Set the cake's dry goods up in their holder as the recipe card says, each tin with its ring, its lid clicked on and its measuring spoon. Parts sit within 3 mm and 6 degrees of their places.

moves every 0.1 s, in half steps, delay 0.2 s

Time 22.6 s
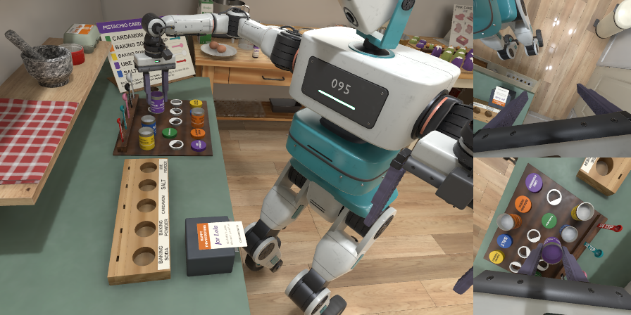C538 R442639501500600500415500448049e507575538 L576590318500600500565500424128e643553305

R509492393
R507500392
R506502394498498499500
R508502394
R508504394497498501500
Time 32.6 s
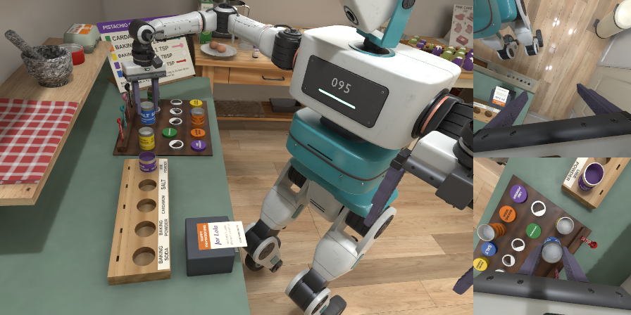C538 R437640485500600499417499445049e497570531 L576590318500600500565500424128e643553305

R522488394
R522494393e455488451 Le500502500
R524496394500498500500
R522496393
R524502394498498499500
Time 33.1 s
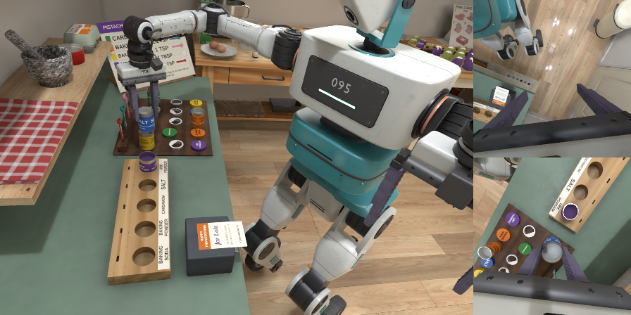C538 R442633459501600500418501443049e485568520 L576590318500600500565500424128e643553305

R522502393
R522506394497498501500
R520514398
R517526412500498500500e474498427
R514536431e482504442
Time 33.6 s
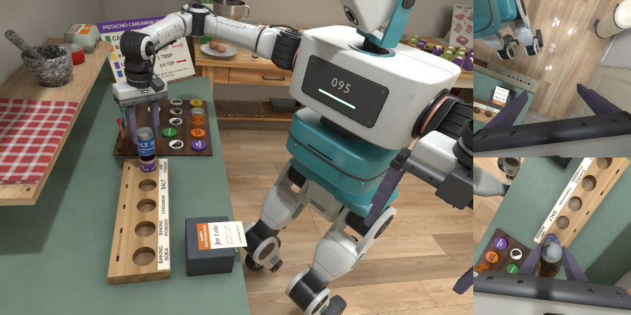C538 R449633429500600500419500442049e473566500 L576590318500600500565500424128e643553305

R509544460497498501500e491512469
R503544486e497510487
R498534499e499510497
R498518499
R500508500
